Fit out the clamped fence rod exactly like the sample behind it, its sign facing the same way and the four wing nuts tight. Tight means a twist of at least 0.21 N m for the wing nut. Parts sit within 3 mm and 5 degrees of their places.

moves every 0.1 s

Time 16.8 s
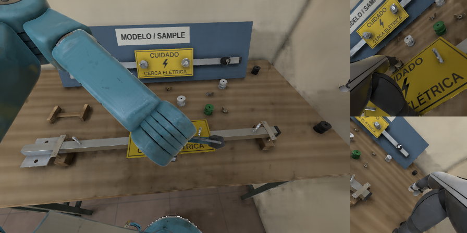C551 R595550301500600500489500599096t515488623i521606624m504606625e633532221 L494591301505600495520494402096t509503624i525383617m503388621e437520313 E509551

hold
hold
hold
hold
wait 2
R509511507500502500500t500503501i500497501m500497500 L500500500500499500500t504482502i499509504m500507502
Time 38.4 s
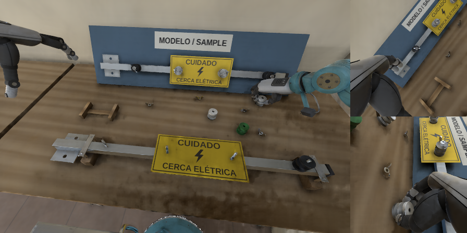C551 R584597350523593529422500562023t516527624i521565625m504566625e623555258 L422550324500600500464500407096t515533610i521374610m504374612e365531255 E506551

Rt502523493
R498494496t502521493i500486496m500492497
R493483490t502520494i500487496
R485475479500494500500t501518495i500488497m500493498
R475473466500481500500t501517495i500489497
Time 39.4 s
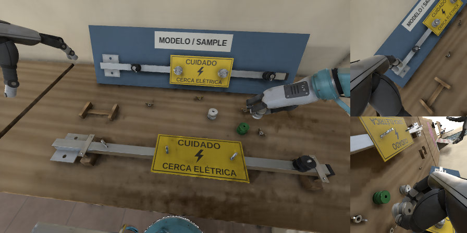C551 R561578318502593538400500504024t516527624i521565625m504566626e629547249 L422550323500600500464500407096t515533610i521374610m504374612e365531255 E506551

R464480448499467501500i500490497
R463480448499467500500
R463481448499467500500
R466484453499469500500t501515496i499492497
R471488461499471501500e490500523
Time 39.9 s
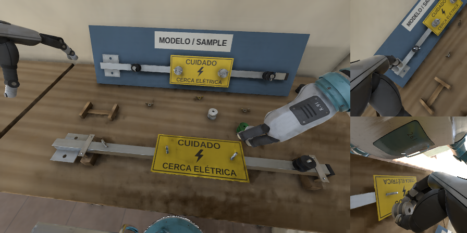C551 R542569292482593533414501449024t516527624i522565625m504566626e626547254 L422550323500600499464499407096t515533610i521374610m504374612e365531255 E506551

R478496473499479501500
R484505486499489500500t501517495i499490497
R490509494t501518495i499489497m500493497
Rt502519494
R499501500i499488497
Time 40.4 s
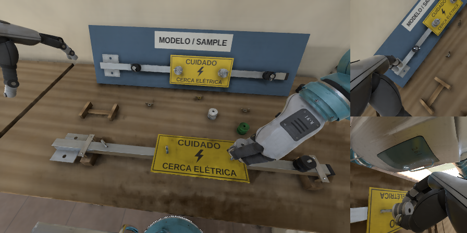C551 R536570286477593529422500437023t516527624i521565625m504566625e623548260 L422550323500600500464500407096t515533610i521374610m504374612e365531255 E506551

R500500500500500501500
hold
hold
R500503501499500498500
R500506501498500497500t500518495
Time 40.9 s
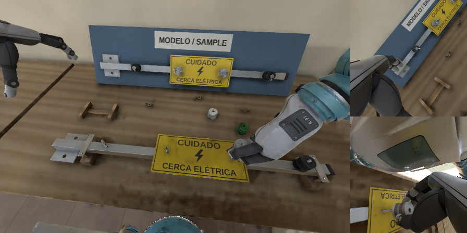C551 R536571286478593528422500437023t516527624i521565625m504566625e623548260 L422550323500600500464500407096t515533610i521374610m504374612e365531255 E506551

R500506500
R500505499
R500506500t501516496i500489497
R500508500
R500511500
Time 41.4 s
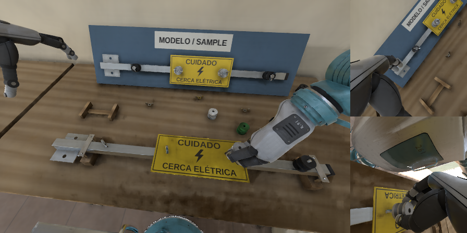C551 R536575286479594527422501437024t516527624i521565625m504566625e623550260 L422550323500600500464500407096t515533610i521374610m504374612e365531255 E506551

R500514500
R500515500t500516496i500491497m501494498
R500514500t500515496
R501511500
R500508500
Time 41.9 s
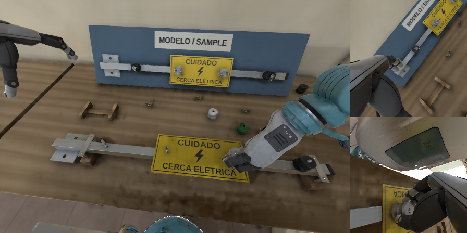C551 R536582286479594527422500437024t515526624i522565625m504566625e623553258 L422550323500600500464500407096t515533610i521374610m504374612e365531255 E506551

Rt501516496
hold
Rt501517495
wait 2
Rt501509498i499495499m500497499
R500501500t500499500i500499500m500499500
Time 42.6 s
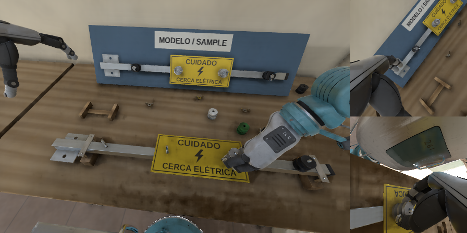C551 R536582286479594527422501437024t515526624i522565625m504566625e623553258 L422550323500600500464500407096t515533610i521374610m504374612e365531255 E506551

Ri500501500m500501500
Rt500499500i500502500m500502500
Rt500499500i500502500m500503500
Rt500497500i500503500m500503500
Rt500491500i500509500m500508500
Ri500510500m500509500
Rt500494500
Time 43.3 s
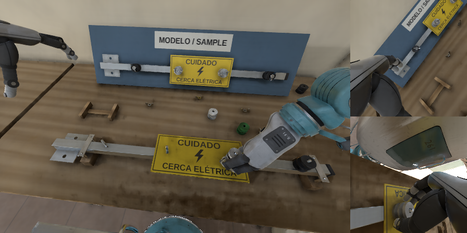C551 R536583286479594527422501437042t515518624i522574625m504575626e623553258 L422550323500600500464500407096t515533610i521374610m504374612e365531255 E506551

Ri499503500
hold
hold
R500499500
R500498501
R503491499
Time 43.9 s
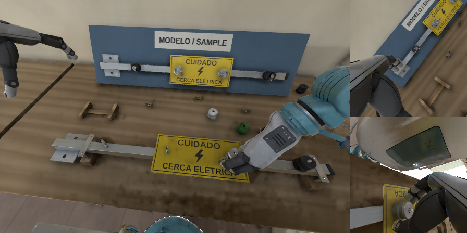C551 R536582286479594527422500437047t515516624i521577625m504578626e623553258 L422550323500600500464500407096t515533610i521374610m504374612e365531255 E506551

R507479496
R515473500499506500500
R525477510498516500500
R534487522496525500500
R539497531495531500500
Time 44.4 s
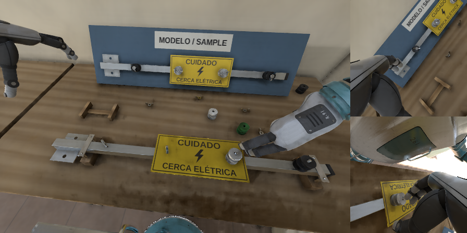C551 R548572291486595528409498460047t515516624i521577625m504578626e628547250 L422550323500600500464500407096t515533610i521374610m504374612e365531255 E506551

R541503537495534500500
R542506539495534499500e507491479
R543506540495534499500
R543506540496534500500
R543507540496535500500
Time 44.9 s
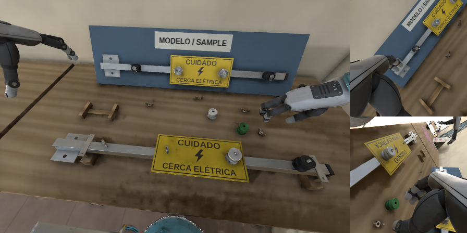C551 R571575312502597522402497520047t515516624i521577625m504578626e631544241 L422550324500600500464500407096t515533610i521374610m504374612e365531255 E506551

R543507541495535499500
R543506541496534500500
R543506541497534501500
R543506540498534502500
R543506540498534503500
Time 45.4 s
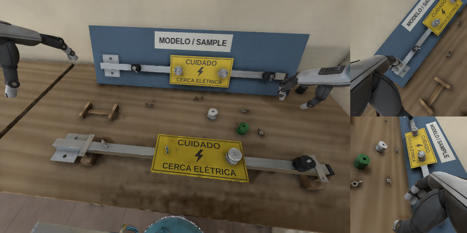C551 R595578332510599510433499574047t515516624i521577625m504578626e630545244 L422550323500600500464500407096t515533610i521374610m504374612e365531255 E506551

R543506541499535504500
R544507541499535504500e493502520
R544507540499534504500e491500523
R544506541500534504500
R543506541500534503500
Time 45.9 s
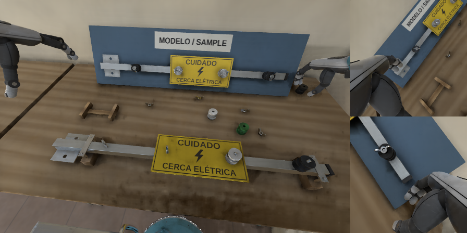C551 R618582353505600503489498599047t515516624i521577625m504578626e626546256 L422550324500600500464500407096t515533610i521374610m504374612e365531255 E506551

R543507541499534503500
R538507536499532503500
R530507529500529503500
R521508521500521501500
R513511514500510500500
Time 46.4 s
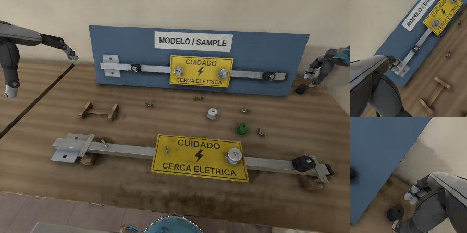C551 R635586367499600499536501593047t515516624i521577625m504578626e614545273 L422550324500600500464500407096t515533610i521374610m504374612e365531255 E506551

R507511508
hold
hold
R499500501
hold
hold
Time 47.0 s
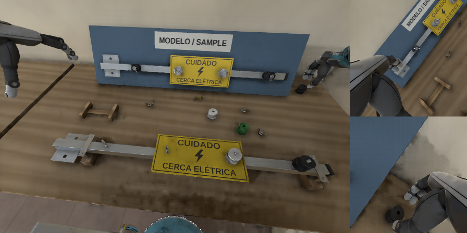C551 R636588369500600500537500593047t515516624i521577625m504578626e612546276 L422550324500600500464500407096t515533610i521374610m504374612e365531255 E506551

R499509501500502500500
R499519502500504500500
R499522502
R500518501
R500511500
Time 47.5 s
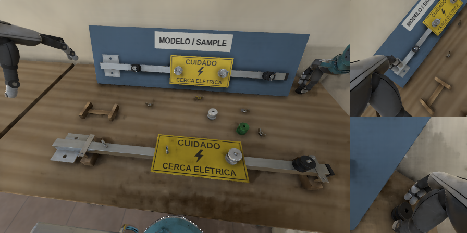C551 R635596369500600500540501592047t515516624i521577625m504578626e611549276 L422550323500600499464500407096t515533610i521374610m504374612e365531255 E506551

hold
hold
hold
Rt500507500i500494500m500494500
Rt500512500i500489500m500488500
Rt500513500i500488500m500488500
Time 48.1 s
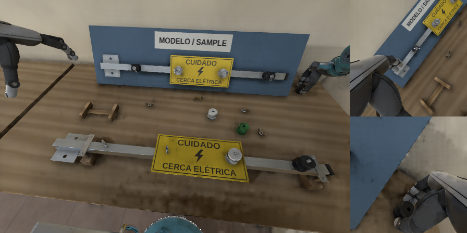C551 R635597369500600500540500592032t515523624i521570625m504570626e611550277 L422550324500600500464500407096t515533610i521374610m504374612e365531255 E506551

Rt500507499i500496499m500498499
Rt500499500i500498500m500499500
Rt501507498i500494499m500496499
Rt502517495i500487497m500491498
Rt503528490i499482494m500489496
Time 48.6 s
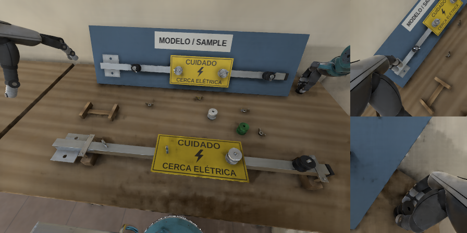C551 R635597369500600500540500592023t516527624i521565625m504566625e611550276 L422550324500600500464500407096t515533610i521374610m504374612e365531255 E506551

hold
Rt502526491
Rt502524492
Rt502523493i500484495
Rt501521493i500486495m501492497
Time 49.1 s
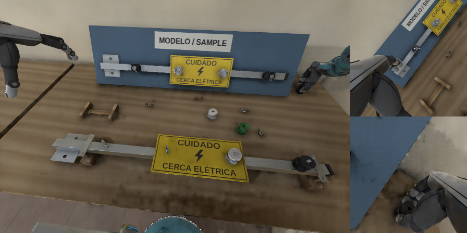C551 R635597369500600500540500592023t516528624i521565625m504566625e611550276 L422550324500600500464500407096t515533610i521374610m504374612e365531255 E506551

R499498500t501518495i500488497m501493498
R497487498t501516496i499490497
R494473496t501515496m500494498
R483462489500496500500t500514496i499491497e517486485
R471457482500492500500t500513496i500492497
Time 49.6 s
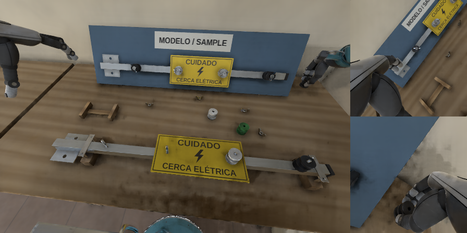C551 R630585366500600500536500593023t515527624i521565625m504566625e614546273 L422550323500600499464499407096t515533610i521374610m504374612e365531255 E506551

R463457477500490500500t500514496
R460458476500490500500t501516496i500491498
R463462477499491500500t502520495i499489497m501493498
R468468480499492501500t502521493i499487496m501492497
R476476486499494501500t502520494
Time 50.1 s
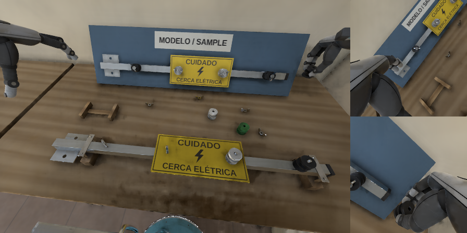C551 R612565355501600501521499598023t515528624i521565625m504566626e622541264 L422550323500600500464500407096t515533610i521374610m504374612e365531255 E506551

R485484491499496501500t501518494i499488496m500492497
R492492496t501517495i499489497
Rt501516495i500490497m500493497
Rt501516496i500490497
hold
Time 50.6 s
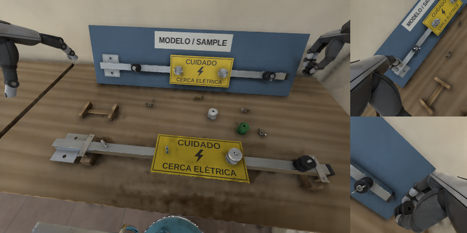C551 R609562353500600500519500598023t515527624i521565625m504566625e622540264 L422550323500600500464500407096t515533610i521374610m504374612e365531255 E506551

hold
B499503500
B496511500
B491523500
B487534499
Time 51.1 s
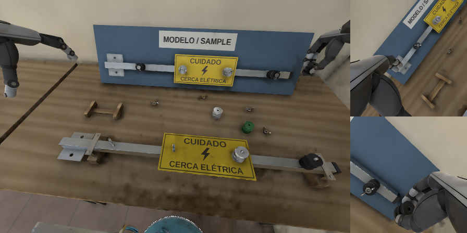C551 R609563354499600500519501598023t515527624i521564625m504566625e623540264 L422550323500600499464499407096t515533610i521374610m504374612e367531255 E506551

B483544499
B480551500
B478556500
B478559499
B478559499
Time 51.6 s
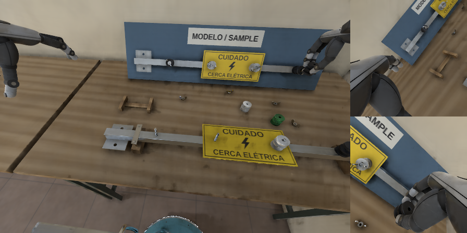C551 R609562354500600500519500598023t515527624i521564625m504566625e625540265 L422550323500600500464500407096t515533610i521374610m504374612e369531256 E506551

B479556499
B481550500
B483542500
B487533500
B491523499
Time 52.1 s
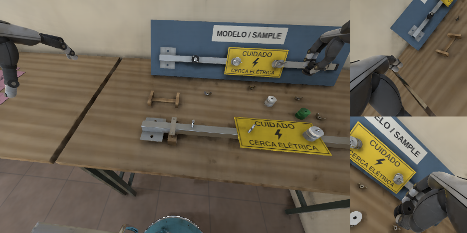C551 R609562354500600500519500598023t515527624i521564625m504566625e624540264 L422550323500600500464500407096t515533610i521374610m504374612e367531256 E506551

B496511500
hold
hold
hold
hold
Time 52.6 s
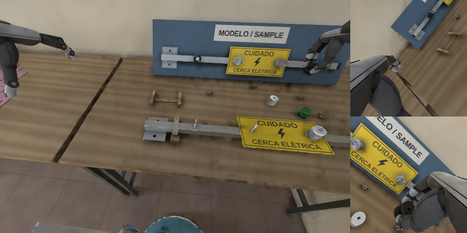C551 R609563354500600500519500598023t515527624i521564625m504566625e622540264 L422550323500600500464500407096t515533610i521374610m504374612e365531255 E506551

hold
hold
R487501494500496500500
R471501487500492500500
R455502480500489500500
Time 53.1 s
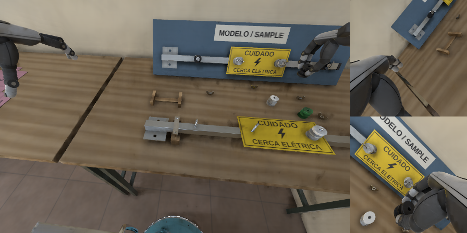C551 R601563350500600500512500599023t515527624i521564625m504566625e623540263 L422550323500600500464500407096t515533610i521374610m504374612e365531255 E506551

R445502476500486500500
R440503474500484500500
R438503474500484501500
R438503473500484501500e495500508
R438503473500484500500e493499511
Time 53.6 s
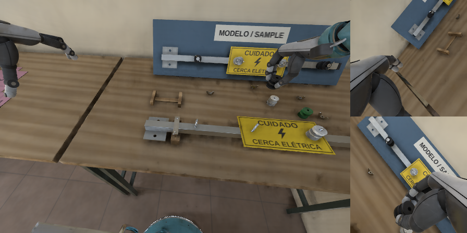C551 R570564336500600501484499599023t515527624i521564625m504566625e622542263 L422550323500600499464499407096t515533610i521374610m504374612e365531255 E506551

R438503473500483500500
R438503474499483501500
R438503474499484501500
R438503474500484501500
R439503473500484500500
